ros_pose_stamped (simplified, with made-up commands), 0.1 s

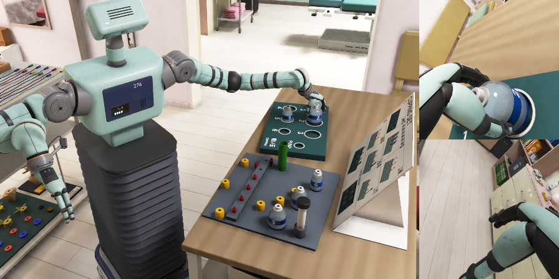R 428 -365 232, 0 0 -100, 100 0 0, 81, tips 13 -10 103, 18 89 104, 3 90 105. L 311 754 73, 0 0 -100, -22 -98 0, 56, tips 13 -4 104, 20 -74 106, 5 -73 105. Base. Camera 1306 -507 925, -69 48 -53, 59 81 -3
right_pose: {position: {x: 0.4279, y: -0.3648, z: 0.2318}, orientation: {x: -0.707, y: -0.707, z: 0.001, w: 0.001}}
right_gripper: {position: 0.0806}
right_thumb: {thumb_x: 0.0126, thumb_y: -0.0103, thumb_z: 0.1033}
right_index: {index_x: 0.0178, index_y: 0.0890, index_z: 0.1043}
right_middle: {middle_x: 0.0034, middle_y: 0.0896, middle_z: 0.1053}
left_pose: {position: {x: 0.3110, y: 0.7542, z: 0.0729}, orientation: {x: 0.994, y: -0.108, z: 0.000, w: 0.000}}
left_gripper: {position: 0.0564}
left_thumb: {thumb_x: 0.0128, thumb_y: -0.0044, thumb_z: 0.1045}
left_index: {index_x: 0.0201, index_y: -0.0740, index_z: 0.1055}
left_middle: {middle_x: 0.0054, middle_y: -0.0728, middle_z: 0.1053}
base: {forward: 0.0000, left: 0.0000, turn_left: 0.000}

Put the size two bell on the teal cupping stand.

right_pose: {position: {x: 0.4281, y: -0.3648, z: 0.2317}, orientation: {x: -0.707, y: -0.707, z: 0.001, w: 0.002}}
left_pose: {position: {x: 0.3121, y: 0.7544, z: 0.0626}, orientation: {x: 0.994, y: -0.108, z: -0.002, w: -0.002}}
left_gripper: {position: 0.0417}
left_thumb: {thumb_x: 0.0129, thumb_y: -0.0185, thumb_z: 0.1037}
left_index: {index_x: 0.0197, index_y: -0.0692, index_z: 0.1057}
left_middle: {middle_x: 0.0054, middle_y: -0.0641, middle_z: 0.1043}
